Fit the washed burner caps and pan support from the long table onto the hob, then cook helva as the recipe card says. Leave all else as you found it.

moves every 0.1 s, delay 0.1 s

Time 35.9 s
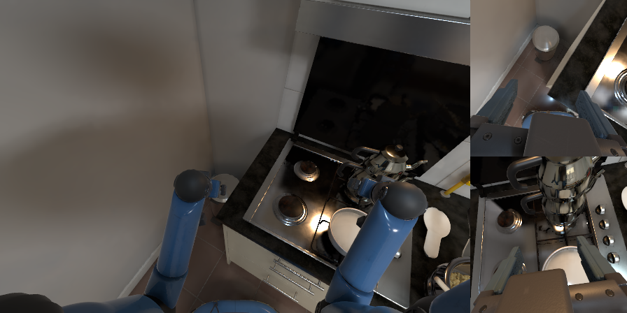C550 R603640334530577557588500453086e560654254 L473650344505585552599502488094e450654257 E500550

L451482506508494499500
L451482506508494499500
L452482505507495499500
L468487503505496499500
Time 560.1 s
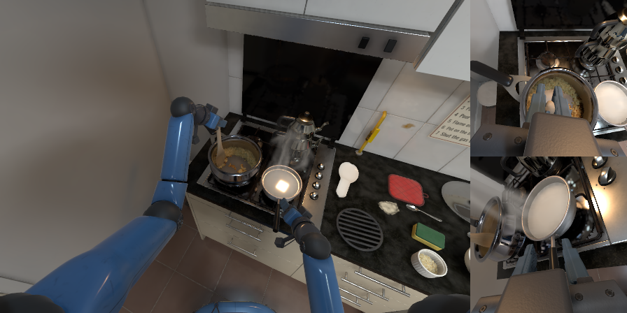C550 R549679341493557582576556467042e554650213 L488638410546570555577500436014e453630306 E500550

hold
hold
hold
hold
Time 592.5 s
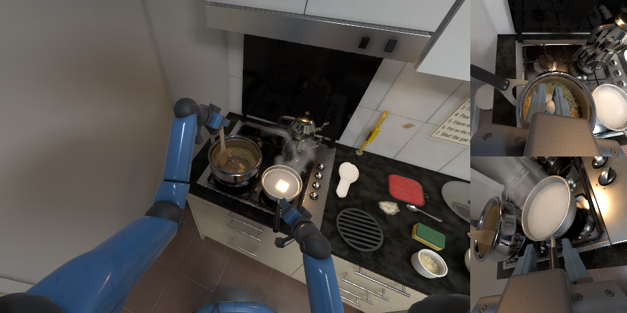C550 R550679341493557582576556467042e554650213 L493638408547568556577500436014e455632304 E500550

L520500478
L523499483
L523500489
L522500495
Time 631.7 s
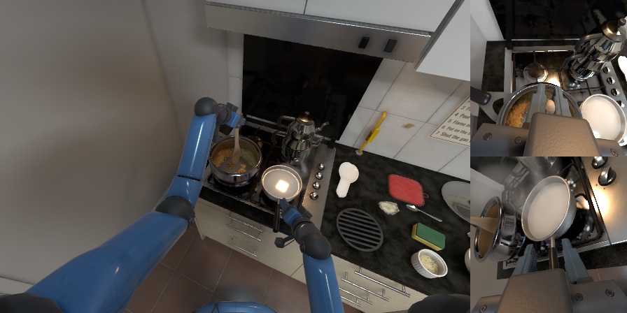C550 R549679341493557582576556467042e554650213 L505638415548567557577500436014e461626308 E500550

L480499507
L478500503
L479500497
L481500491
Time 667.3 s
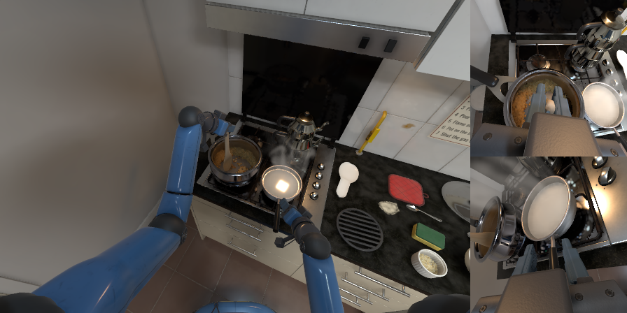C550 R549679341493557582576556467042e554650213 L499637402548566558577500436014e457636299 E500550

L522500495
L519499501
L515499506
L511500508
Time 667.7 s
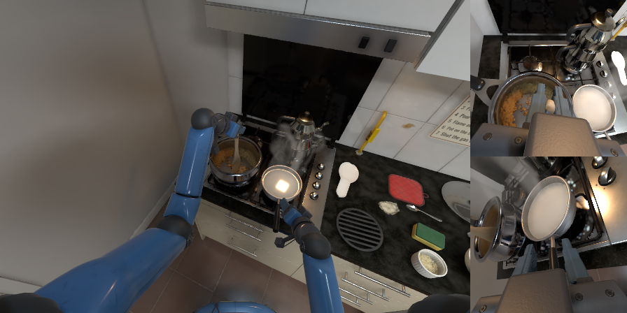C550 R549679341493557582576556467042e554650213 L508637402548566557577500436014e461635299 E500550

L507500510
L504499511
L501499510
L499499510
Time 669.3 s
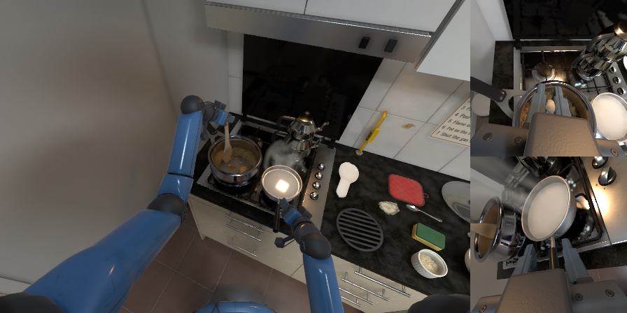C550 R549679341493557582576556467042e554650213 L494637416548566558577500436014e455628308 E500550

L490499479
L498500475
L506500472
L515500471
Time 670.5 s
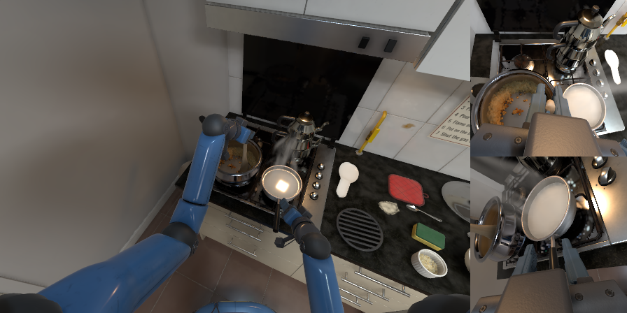C550 R549679341493557582576556467042e554650213 L518638396548566558577500436014e465636296 E500550

L513499525
L504499529
L496499532
L486499533
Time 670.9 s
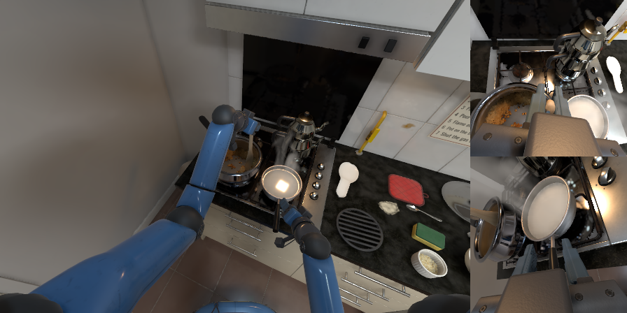C550 R549679341493557582576556467042e554650213 L521637408548566557577500436014e467628305 E500550

L479499532
L472499529
L468499524
L466499516
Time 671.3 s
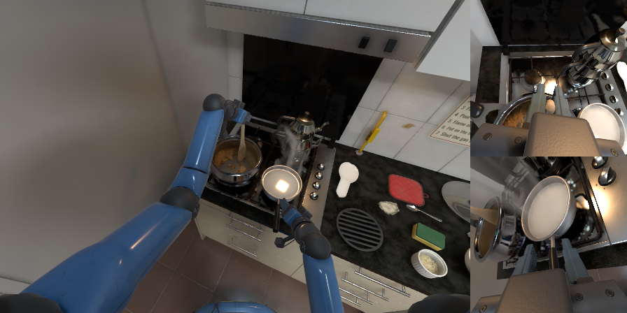C550 R549679341493557582576556467042e554650213 L510637421549566557577500436014e463620313 E500550

L465499510
L466499502
L468499494
L473500486
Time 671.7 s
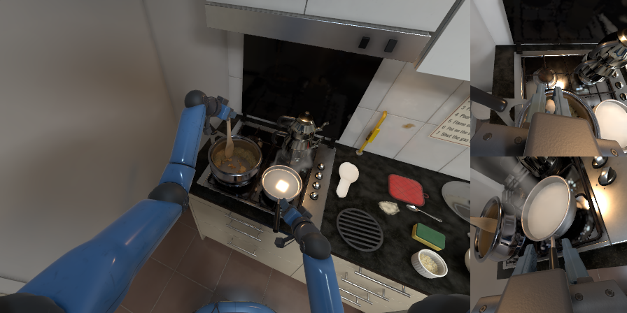C550 R549679341493557582576556467042e554650213 L495637423549566557577500436014e456622313 E500550

L480500479
L488500474
L494500473
L498500482
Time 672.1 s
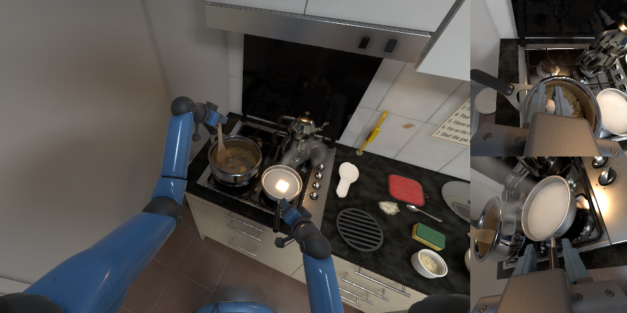C550 R550679341493557582576556467042e554650213 L489637412548566558577500436014e453630305 E500550

hold
hold
L501500500
hold
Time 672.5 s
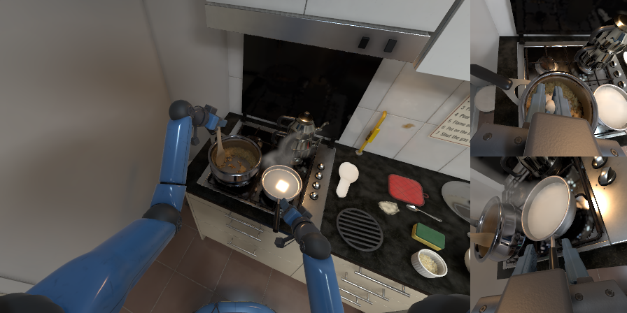C550 R549679341493557582576556467042e554650213 L489637411548566558577500436014e452631304 E500550

hold
hold
hold
hold
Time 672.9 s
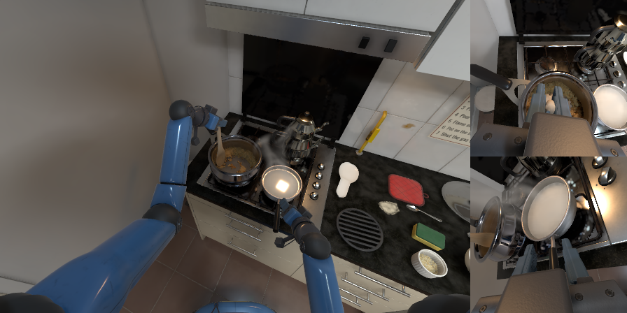C550 R549679341493557582576556467042e554650213 L489637411548566558577500436014e453631304 E500550

hold
hold
hold
hold
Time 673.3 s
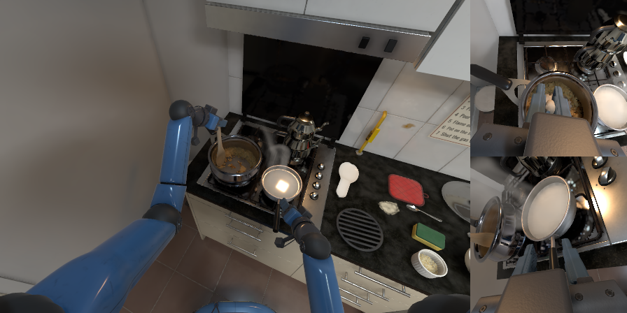C550 R549679341493557582576556467042e554650213 L489637411548566557577500436014e453631304 E500550

hold
hold
hold
hold
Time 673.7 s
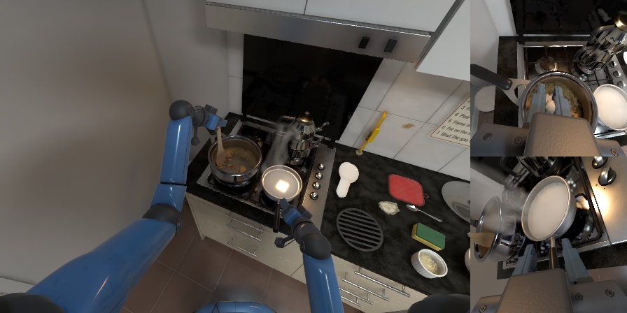C550 R549679341493557582576556467042e554650213 L489637411548566558577500436014e453631304 E500550

hold
R500501500500501501500 L501500498
R498505499501502505500 L506500486
R496509498502503510500 L512499472
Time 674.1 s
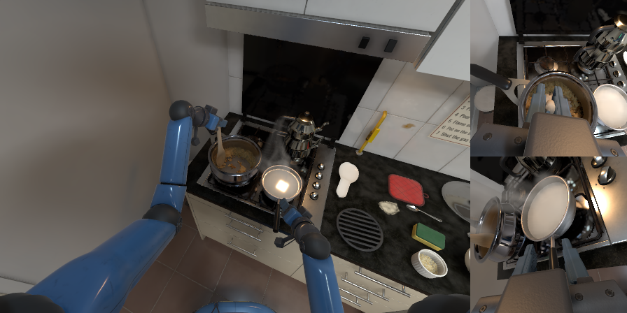C550 R549680341492557582574559467042e554650213 L490637408548566557577500436014e453633302 E500550

R496511498503504513500 L520499468
R495512499503503514500 L527499470
R494511501504503514500 L531499476
R494510502504503513500 L534500482
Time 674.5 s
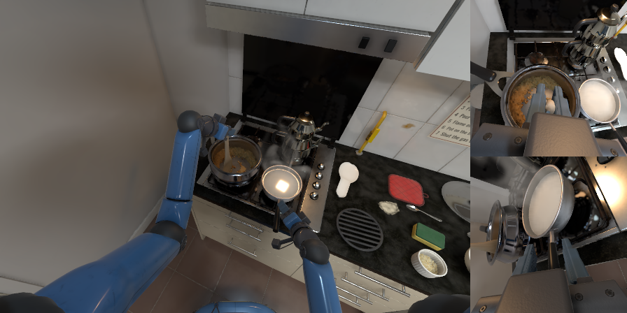C550 R547685341485550585558574466042e553649212 L500637396548566558577500436014e457639295 E500550

R493509503503503513500 L535501491
R492508503503503513500 L534501498
R491507503503503512500 L531500506
R491505503503502511500 L527499512
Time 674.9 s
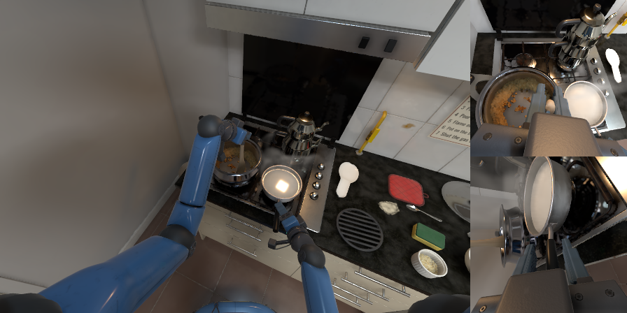C550 R543689342481543588541585468042e553649212 L515638394548566557577500436014e464637294 E500550

R492504503503502510500 L520499520
R493503503503502508500 L513499525
R495502502502501506500 L503499530
R497501501501500504500 L496499530
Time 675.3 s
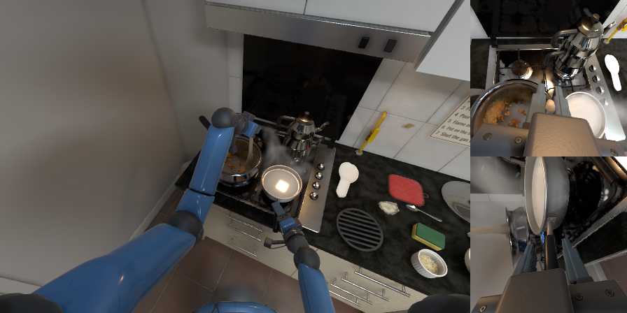C550 R540690344478536591529591471042e554650213 L521637405548566557577500436014e467630302 E500550

L495499519
L498499506
L499499500
hold
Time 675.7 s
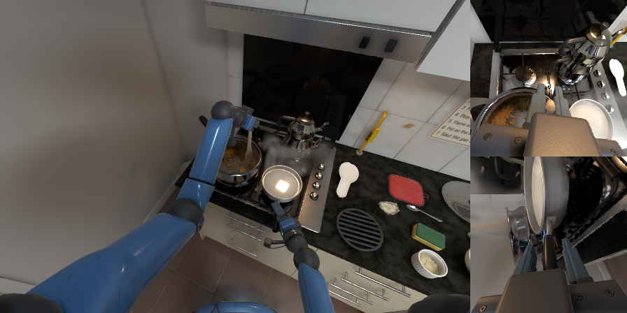C550 R540690344477536591528592471042e554650213 L520637410548566557577500436014e468627305 E500550

hold
hold
hold
R500500500500501500460 L491500513
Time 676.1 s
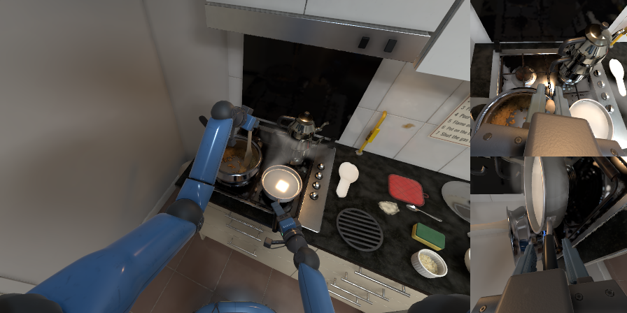C550 R540690344477536591528592471042e554650213 L520637410548566558577500436014e467627305 E500550

R500500499500501500460 L481500526
R499500500500500500460 L472499529
L468499524
R499499500500500500465 L466499516
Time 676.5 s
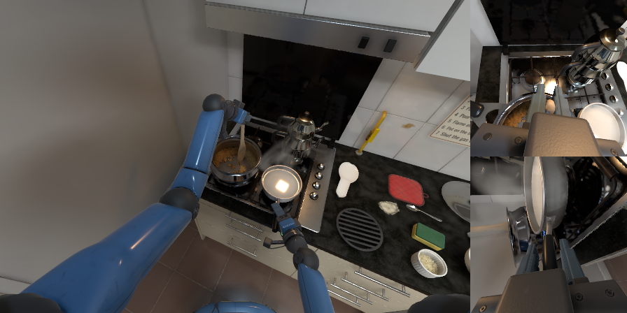C550 R540690344478536591527592471023e554650213 L510637421549566557577500436014e463621312 E500550

L466500508
L468499500
L471499492
L477499485
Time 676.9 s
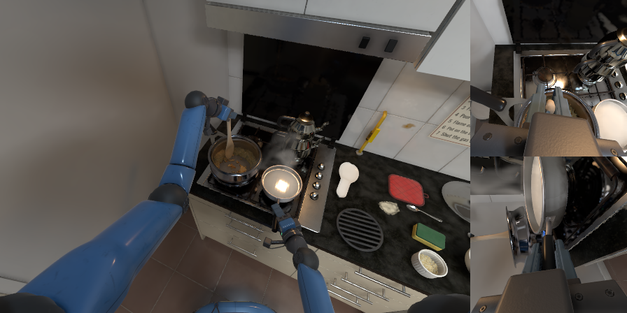C550 R540690344478536591528591470023e554650213 L496637422548566557577500436014e456622312 E500550

L484500479
L492500474
L499500474
L502500483
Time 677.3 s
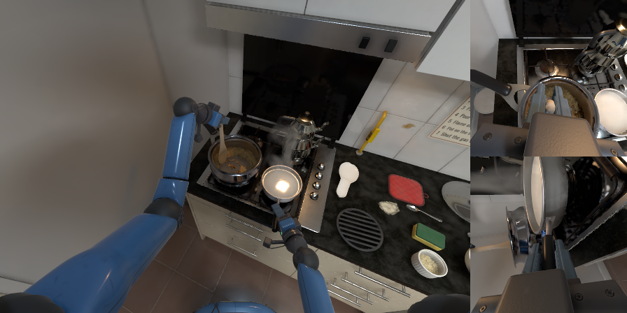C550 R540690344478536591528591470023e555650213 L491637412548566558577500436014e454631305 E500550

hold
hold
R500499500
hold
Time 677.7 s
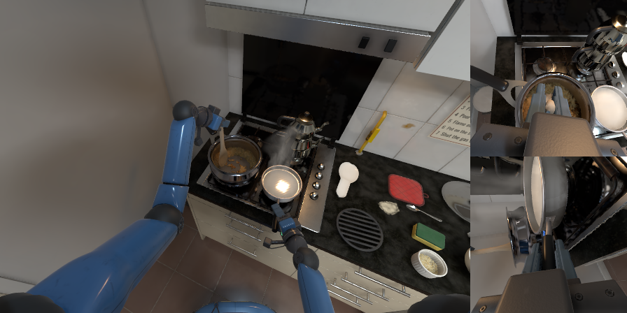C550 R540690343478536591527592471023e554650212 L491637410548566557577500436014e454631304 E500550

hold
hold
L508499489
L515499478
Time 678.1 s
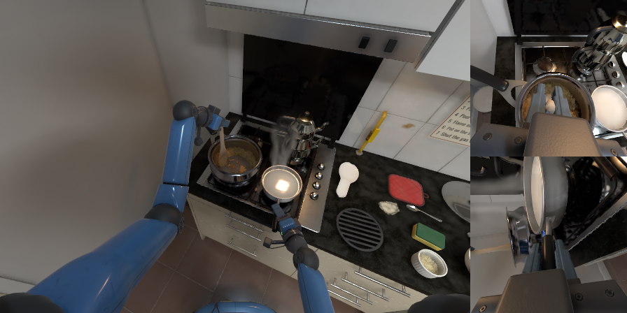C550 R540690343478536591527591470023e555650212 L494637407548566557577500436014e454632303 E500550

L520500477
L523499482
L523499489
L522500495
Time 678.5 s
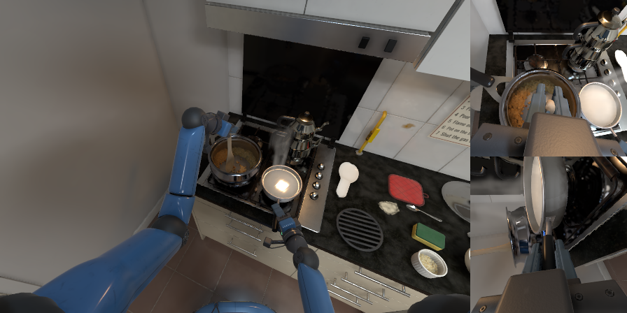C550 R540690344478536591527592471023e554650213 L503637401548566558577500436014e458636298 E500550

L519500501
L515499505
L511499507
L507499509
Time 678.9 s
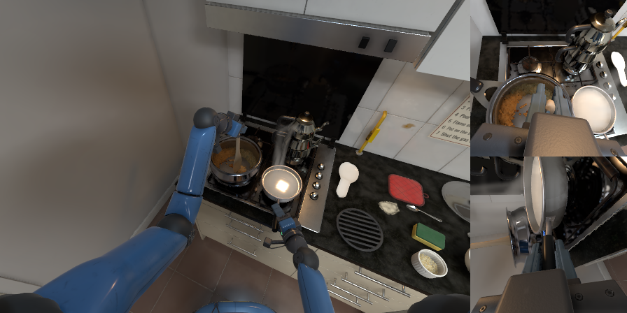C550 R540690344478536591527592471023e554650213 L509637403548566557577500436014e461634300 E500550

L504499510
L501499510
L499499510
L498500510
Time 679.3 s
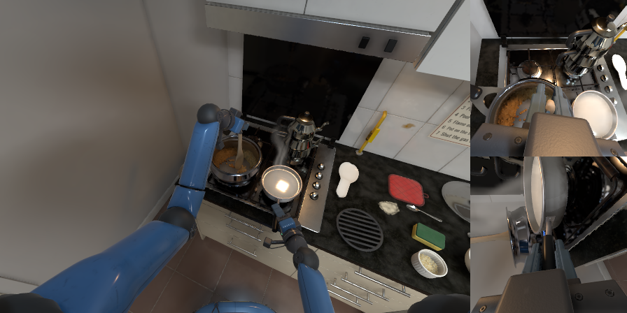C550 R540690344478536591527592471023e554650213 L510637407548566557577500436014e462631303 E500550

L496499510
L495499511
L493499512
L491499512
